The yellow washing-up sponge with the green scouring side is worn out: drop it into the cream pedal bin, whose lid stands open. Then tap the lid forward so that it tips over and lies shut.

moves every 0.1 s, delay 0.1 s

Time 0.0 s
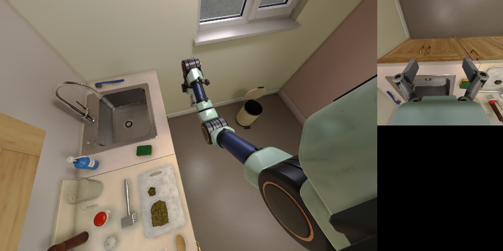C564 R500658373500600500527500404096e525623305

hold
R497501498500503501500
R493503494500507502500
R489505490501511504500
R486506488501514505500
R484507486500516506500
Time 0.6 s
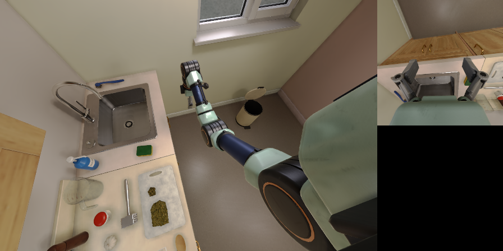C564 R496660370496600501515502401096e525625303

R484507486500517506500
R484508484499517506500
R483507484498517507500
R483507485498517507500
R484507485497518507500
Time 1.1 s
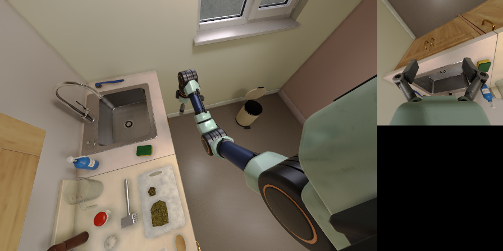C564 R487663362485599503482500402096e525630295

R484507485497517507500
R485507485496517507500
R485507485496517506500
R485506486495516506500
R485506484495517507500
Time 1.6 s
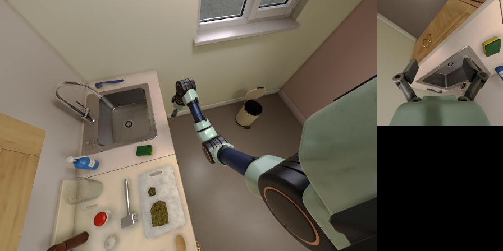C564 R479667354475597503452490413096e526634288

R486506485494517507500
R486507485494516507500
R485506486494516507500
R486506485493516506500
R487505486492516506500
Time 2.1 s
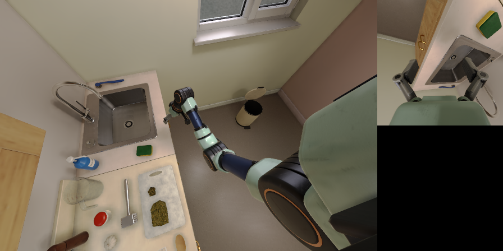C564 R471671346464593502430474433096e528638281

R487506486492516506500
R488506486492516506500
R488506486492515506500
R488505486491515506500
R488505486491515506500
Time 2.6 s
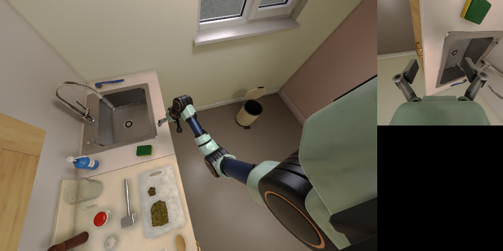C564 R464674338454589500418458462096e530640276

R488505487490515506500
R489505486490515506500
R489505487490514505500
R489505487490514505500
R489505487489514505500
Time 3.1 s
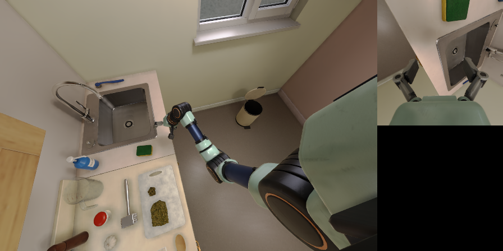C564 R457676331446584498416446495096e531642270

R490505487489514505500
R490504488489514505500
R491504487488514505500
R491504488488514505500
R491504488488513504500
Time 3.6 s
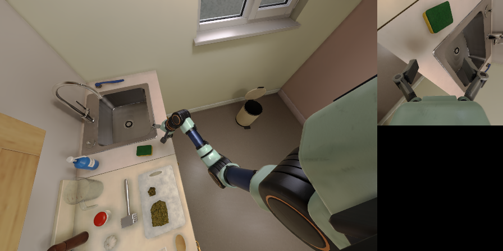C564 R452679324438578496425441529096e534643266

R491505488487513504500
R491504489487513504500
R492504489487513504500
R492504488487513504500
R492504488487512504500
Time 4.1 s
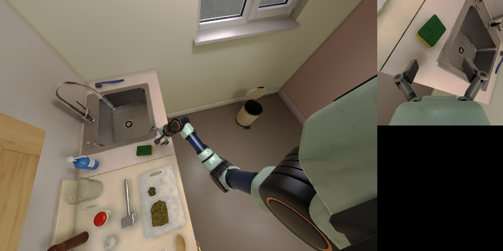C564 R447681317431572494440448560096e535644262

R492504489486512504500
R493504490486512503500
R493503489486512503500
R493503489486512503500
R494503490486512503500
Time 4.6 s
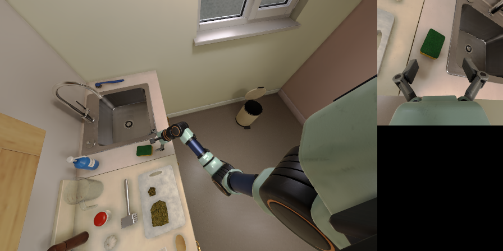C564 R443683311426566493459464584096e537645259

R494504490486511503500
R494504490486511503500
R494503491486511503500
R495502492487510503500
R496502493488508502500
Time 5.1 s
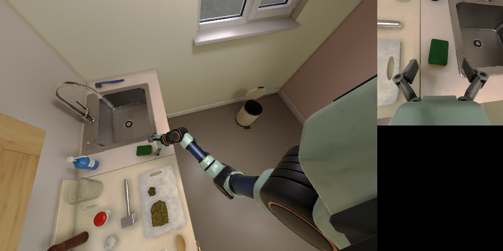C564 R440685306421560492480486597096e539645256

R497502494490506502500
R497502496493505501500
R498501497496504501500
hold
R500500500500500500500
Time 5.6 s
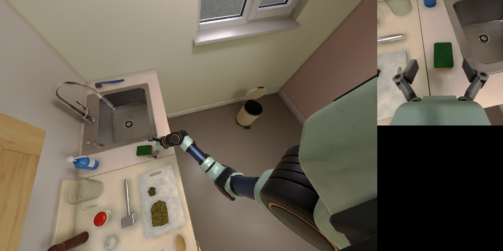C564 R438686304418557492491500600096e540645255

hold
hold
R496506501
R490515502
R486523502
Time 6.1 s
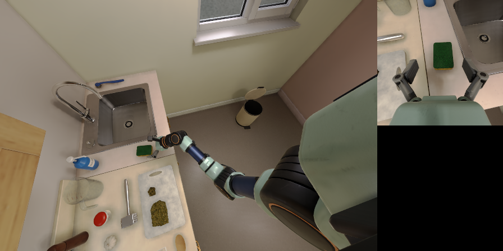C564 R437688304419557492490500600096e539645256

R484526502
R484525502
R486523501500500500490
R488520499
R489516499500500500460
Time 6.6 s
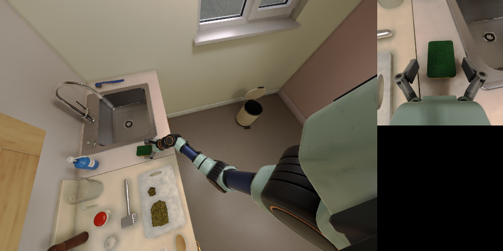C564 R429701305418557491490500599090e532644262

R493510500500500500464
R497504500
R500500500
hold
R501497499500500499497
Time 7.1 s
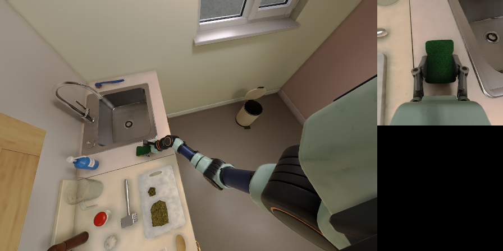C564 R426704305418557492490500599052e528643264

R502492499
R504484500
R505475501
R508469500500501500500
R513467498500502500500
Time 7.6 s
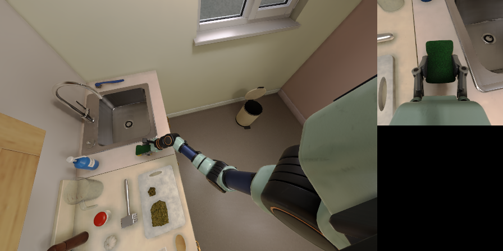C564 R428696305419558492490500600050e531644262

R522470495500505500500
R532475491499508500500
R539483487499511500500
R542488486500512500500
R542492485500512501500
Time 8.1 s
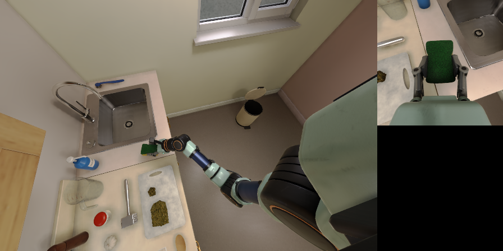C564 R444682301419559503504500600050e546646249

R540495486500512501500
R535497488500510501500
R527498490501508501500
R518499494501505501500
R508500497500502500500
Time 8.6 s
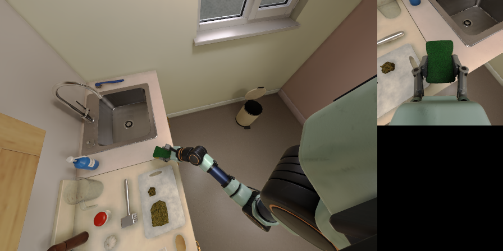C564 R463680294420557518522500597050e564642232

hold
hold
hold
B499499499
B496497498
B493493495
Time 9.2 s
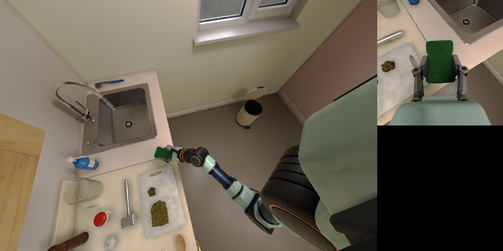C564 R463680294420558519523500597050e566641231

B489489492
B485486490
B481483488
B477480485
B474476482
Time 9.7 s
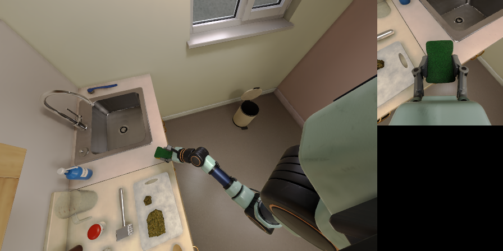C564 R463680294420558519523500597050e565641230

B471474480
B467471478
B464468476
B462465474
B460464473
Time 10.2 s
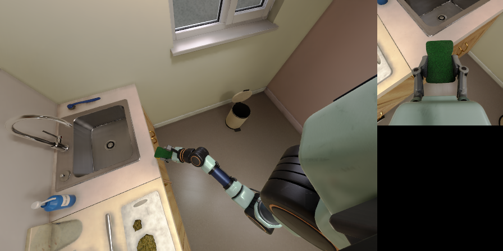C564 R464680294420558519523500597050e565641229

B457462471
B454459469
B451457468
B450456467
B449455466
